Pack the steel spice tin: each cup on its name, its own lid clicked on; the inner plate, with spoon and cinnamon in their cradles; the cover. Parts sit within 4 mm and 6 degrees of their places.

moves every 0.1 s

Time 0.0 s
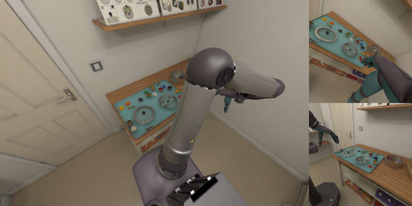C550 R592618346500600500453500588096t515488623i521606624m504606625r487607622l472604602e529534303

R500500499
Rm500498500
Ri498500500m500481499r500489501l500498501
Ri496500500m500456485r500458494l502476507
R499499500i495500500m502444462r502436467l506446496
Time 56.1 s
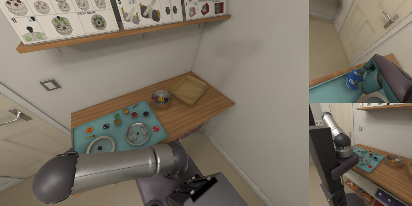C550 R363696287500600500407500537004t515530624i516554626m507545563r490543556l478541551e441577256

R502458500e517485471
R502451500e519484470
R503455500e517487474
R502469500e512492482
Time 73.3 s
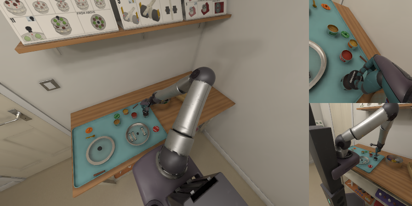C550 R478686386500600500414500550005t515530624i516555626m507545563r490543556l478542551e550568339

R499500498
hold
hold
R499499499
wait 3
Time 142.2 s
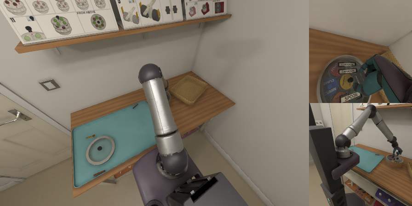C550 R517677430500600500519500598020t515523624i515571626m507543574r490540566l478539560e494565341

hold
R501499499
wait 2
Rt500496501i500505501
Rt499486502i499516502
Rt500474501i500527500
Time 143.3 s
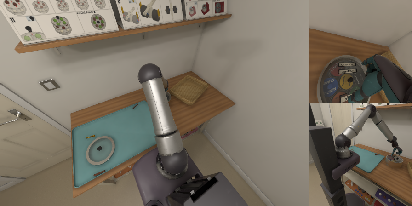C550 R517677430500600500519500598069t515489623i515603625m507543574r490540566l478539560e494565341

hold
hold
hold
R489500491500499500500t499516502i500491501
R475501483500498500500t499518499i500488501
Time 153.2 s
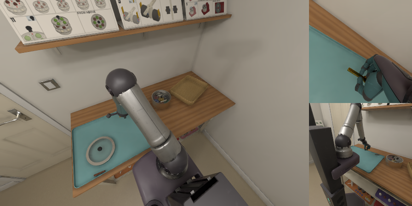C550 R437687373501600500465500594000t518535606i519556608m507544564r490542557l478541552e474555319

R567492536500497501500e566492539
R568492536e568495534
R568492536500498501500
R568492536500498500500
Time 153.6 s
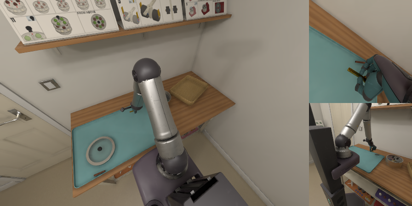C550 R458685384500600500462500593000t518535606i519556608m507544564r490542557l478541552e494553330

R568492537500498500500
R568493537500498500500
R568494536500498500500
R568496536
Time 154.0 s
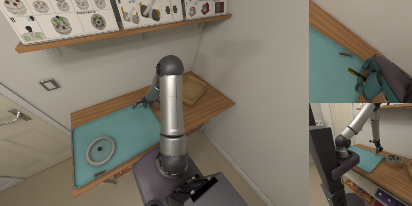C550 R478683395500600500460500592000t518535606i519556608m507544564r490542557l478541552e516554336

R568497536501498500500
R568499537
R568500536500498501500
R568501536500498501500
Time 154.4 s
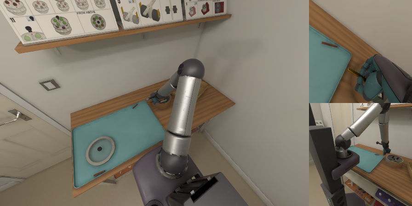C550 R499683406500600500458500591000t518535606i519556608m507544564r490542557l478541552e537559337

R567501536
R562501533501498500500
R554501529
R537501519
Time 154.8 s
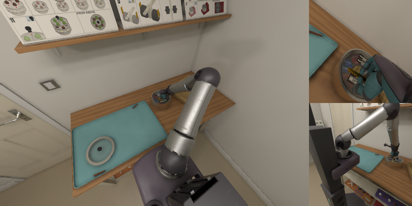C550 R518683417500600500456500590000t518535606i519556608m507544564r490542557l478541552e554568336

R521500510
hold
hold
hold
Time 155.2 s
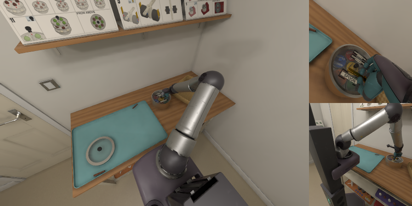C550 R524683420500600500456500590000t518535606i519556608m507544564r490542557l478541552e558570336

Rt500503499i501495497r499501500
hold
hold
R498499498
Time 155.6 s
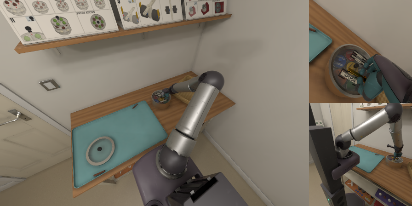C550 R524683420500600500456500590000t518535606i519556608m507544564r490542557l478541552e558570336

R497499497
hold
hold
hold
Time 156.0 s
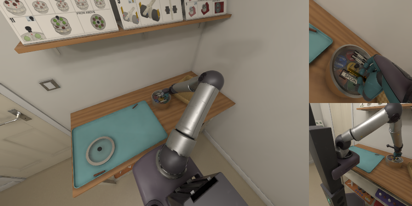C550 R523683420500600500456500590000t518535606i519556608m507544564r490542557l478541552e558570336

hold
R500511499495500498500
R499522500491500496500
R499530500491500495500
R499529500493500496500
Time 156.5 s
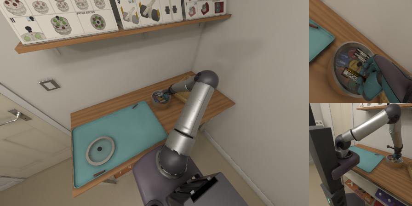C550 R523689420503600494456507590000t518535606i519556608m507544564r490542557l478541552e554572340

R500520499
hold
hold
hold
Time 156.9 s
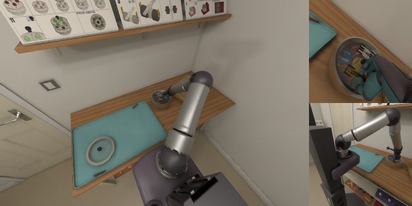C550 R523694419505599490456511589000t518535606i519556608m507544564r490542558l478541552e552575343

hold
Rt500502499i501497498
Rt500501500i500499500
Rt500499500i500501500
Rt500496501i499503500
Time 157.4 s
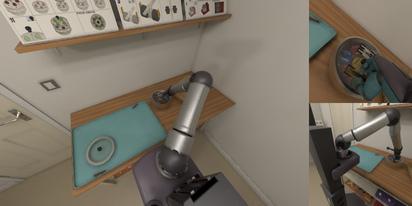C550 R523694420505599490456511589001t517534607i519556608m507544564r490542557l478541552e551575343

hold
Rt500499500
Ri500502500
Rt500501499
hold
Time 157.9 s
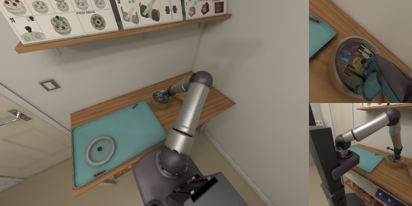C550 R523694420505599490456511589004t518533606i518559607m507544564r490542558l478541552e551575343

hold
R499489499
R500480499501500500500
R500470498502500501500i499502500m500500501r500500501l500500501
R501466497504500502500m500499505r500498503l500500503
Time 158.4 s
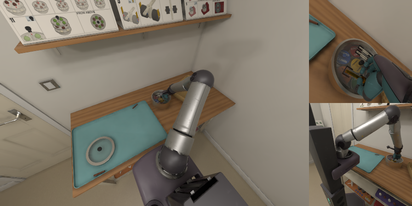C550 R523689420504600491456510589005t518533606i518560607m507544564r490542558l478541552e552572341

R500465497505500502500i500501500m500499507r501498504l500499503
R500464498506500503500m500499507r500499503
R500465498505500503500m500500505r500500502l501498503
R500466498505500503500r500500502l501499503
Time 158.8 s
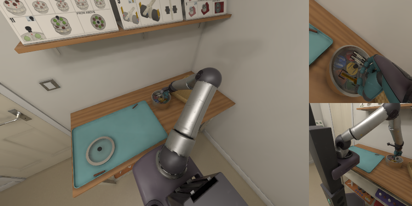C550 R523679420502600497456504590004t518533606i518561607m507543572r490541562l478540555e554566335

R500475498r500500502l501499503
Rr500500502
Rm499500501r500500502l500500502
Rr500500502
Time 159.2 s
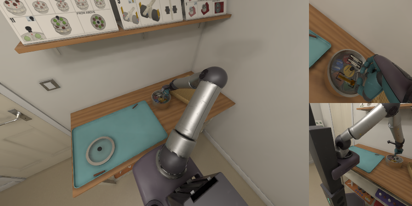C550 R523673420500600500456500590005t518533606i518561608m506543574r490540565l479539559e556563332

Rr500500502
hold
Ri500500501
Rt500497505i498505507
Rt500485514i497518515
Rt502468518i497534516
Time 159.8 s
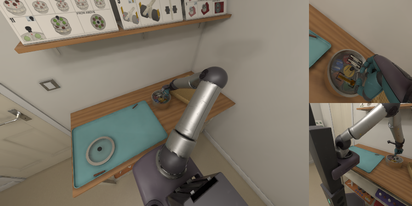C550 R523673419500600500456500590008t517531609i517564612m506543574r490540566l478539559e556563332

Rt499464513i498534509
Rt498470504i500526501
Rt497483498
Rt498493498
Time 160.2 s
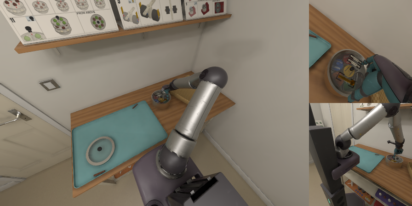C550 R523673419500600500456500590069t516491624i515605624m506543574r490540566l478539559e556563332

hold
hold
R491500488500504500500t500509501i500495501
R481502475500508500500i500489501
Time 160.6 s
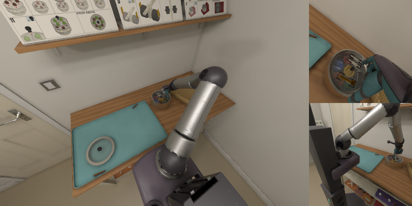C550 R522673418500600499458500591065t515493624i515602625m506543574r490540566l478539559e555563332

R468505460500512500500t500508501i500491501
R460506449501515500500i500497501
R456507443501517500500t500508501i500493501m500500498r500500499l501500499
R456507441500518500500t500502500i500498500m501500500r500499500l501500500
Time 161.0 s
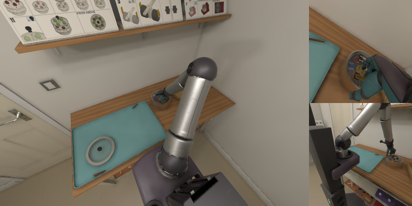C550 R510675404499600500472500596053t515500625i515593626m506543573r490540566l479539559e541553330

R456507440500519499500e421474488
R456507440500519499500m500500501r500500501l500500501e421480485
R456507440500519499500e422485482
R456507440500518499500
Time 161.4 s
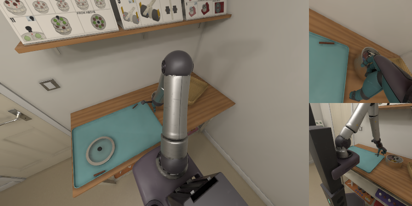C550 R496678385500600500493500600054t515500624i515594625m506543574r490540566l479539560e517546326

R456507440500518500500
R456508440500518500500
R456508440500519500500
R455508440500519499500
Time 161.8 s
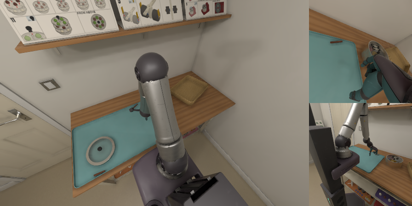C550 R482680368499600501512499599054t515499624i515594625m506543574r490540567l479539560e496544319

R455508440499519499500
R456509439499518500500
R456509439499518500500
R456509439499518500500
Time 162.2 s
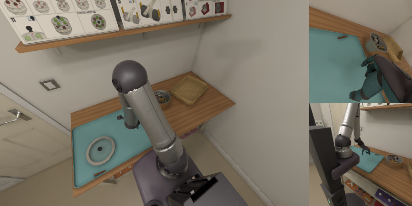C550 R467683349500600501532499595054t515499624i515594625m506543574r490540567l479539560e481545311

R456509440499519500500
R456509439499519500500
R456508439499519500500
R456508439499519500500
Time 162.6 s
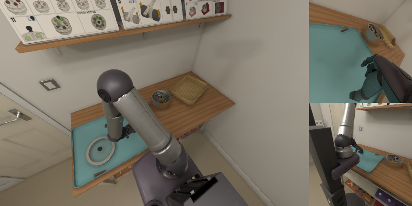C550 R453685331500600501550500587054t515499624i515594625m506543574r490540567l479539560e471550307

R457508439499518500500
R457508439499518500500
R456508440499518500500
R456508440500518500500
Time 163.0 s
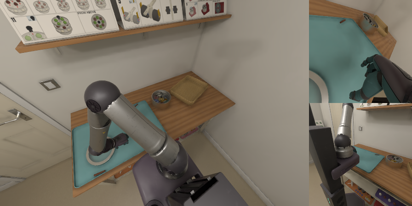C550 R439688313500600500566500575054t515499624i515594625m506543574r490540567l479539560e460556303

R456508440500519500500
R456508440500519500500
R456508440499519500500
R456508441499518500500
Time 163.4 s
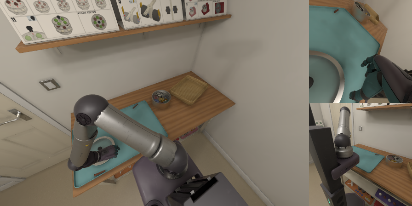C550 R425691294500600501580499560054t515499624i515594625m506543574r490540567l479539560e450566298

R456508441499518501500
R457508442500518501500e472536473
R460508445500517501500e475536475
R465507452500515500500e479537484
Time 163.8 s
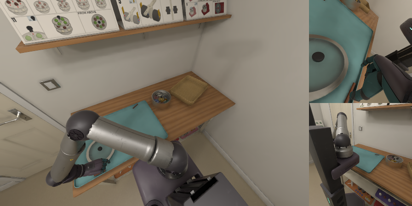C550 R411693277500600501590500543054t515499624i515594625m506543574r490540567l479539560e441577291

R477504467e486529493
R488502483
hold
R500499498
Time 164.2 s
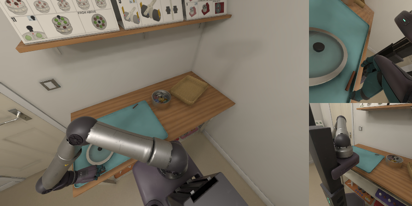C550 R406694271501600500593499538054t515499624i515594625m506543574r490540567l479539560e438584289

hold
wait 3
R502499501
R503499501
hold
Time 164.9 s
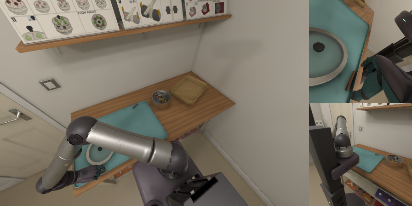C550 R406694271500600500593500538054t515499624i515594625m506543574r490540567l479539560e438584290

hold
hold
hold
R500512501
R499524503
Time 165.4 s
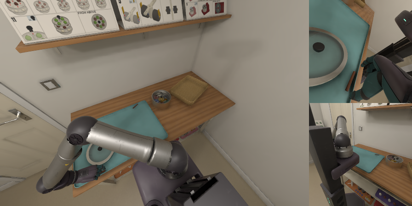C550 R406695271500600500593500538054t515499624i515594625m506543574r490540567l479539560e438584290

R499533503
R499533502
R500523501
hold
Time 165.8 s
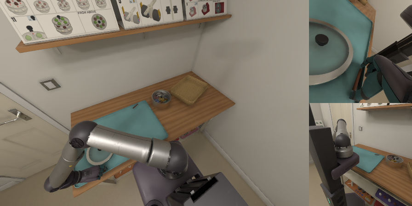C550 R406705272501600500593499538054t515499624i515594625m506543574r490540567l479539560e435591289

hold
Rt500505500i500494500
hold
Rt500505500i500494500
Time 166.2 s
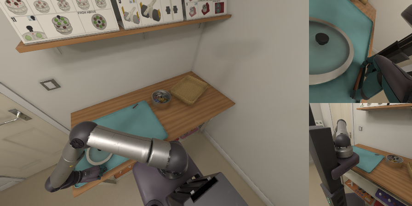C550 R406706272500600500593500538048t516503624i515589625m506543574r490540567l479539560e435592289

Rt499505500i500494500
Rt499505500i500494500
Rt500502500i500498500
Rt501506500i500494500m500500498r500500498l500500498
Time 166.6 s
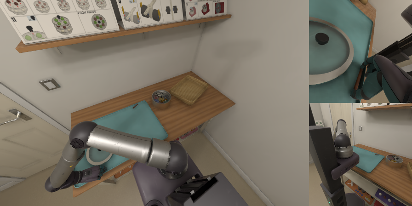C550 R406706272500600500593500538046t515505624i515587625m506543574r490540567l479539560e435592289

Rm500500497r500500497
Rt500507500i500493500l501500497
Rm500500497r500500497
Ri501493500m500500497r500500497l501501497
Rm500500497r500500497
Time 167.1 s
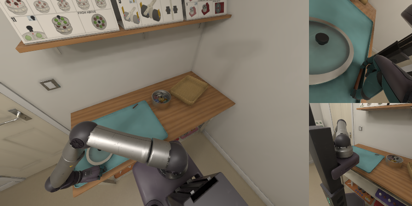C550 R406706272500600500593500538045t515505624i515586625m506543570r490540563l479539557e435592289

hold
Rm500501498r500501498l500501498
hold
R502497500
R502485501
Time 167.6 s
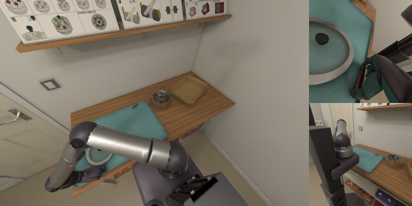C550 R406705272500600500593500538045t515505624i515586625m506544567r490541560l479541554e435592289

R504470504
R512460516e515464512
R521458531e522457521
R531467547500499500500e525458528
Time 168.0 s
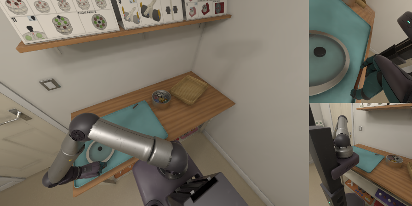C550 R409694277500600500592500538045t515505624i515586625m506544567r490541560l479541553e439583293

R537478557e527463533
R541487562e528469534
R542491563
R543493564
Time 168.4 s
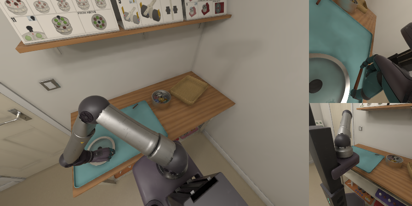C550 R421690296500600500592500539045t515505624i515586625m506544567r490541560l479541553e448572303

R543493564500499500500
R543493564
R543492564t502507500m500500499r500501499
R543492564e531481523
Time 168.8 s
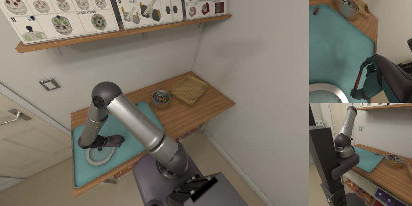C550 R434688316500600500592500540045t516505624i515586625m506544567r490541559l479541553e458565313

R543492564
R543492564
R542492564501499500500t499506500
R543493564
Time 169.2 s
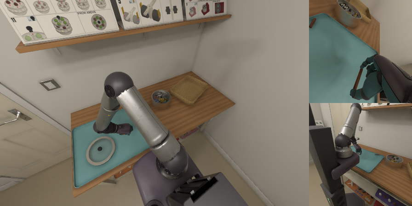C550 R446686334500600500592500540045t517505624i515586625m506544566r490542559l479541553e468560320

R542492564
R543493564500499500500
R542492564
R543492564
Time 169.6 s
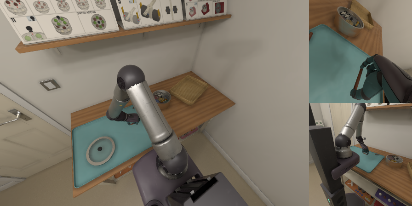C550 R460684356500600499591501541045t516505624i515586625m506544566r490542559l479541553e478557326

R543492564e526498515
R543493564501499500500
R542493564
R543493564
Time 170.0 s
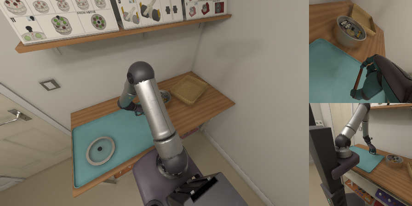C550 R473682376500600500591500542045t516505624i515586625m506544566r490542559l479541553e486557330

R543493564
R543493564500499500500
R543494564
R543495564
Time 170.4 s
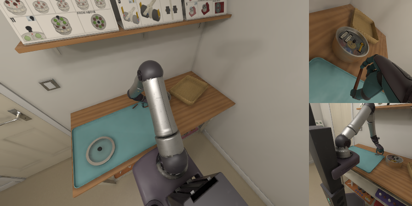C550 R486680396500600499591501542045t516505624i515586625m506544566r490542559l479541553e495559336

R543497564501499500500
R543498564
R542499564
R542499564501499500500e520528524
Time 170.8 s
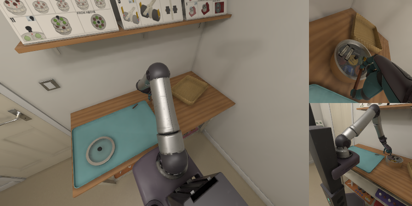C550 R497679414500600500590501543045t516505624i515586625m506544566r490542559l479541553e502565344

R542499563e519531524
R539499559
R534499551
R524499534
